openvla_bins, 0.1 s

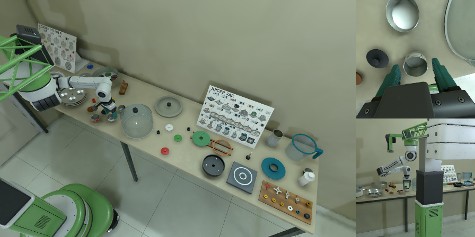R -462 -30 1388, -4 62 79, 82 47 -32, 66. Base. Camera 1977, 4 -61 -79

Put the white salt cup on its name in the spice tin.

127 131 132 128 128 128 180 128 128 128
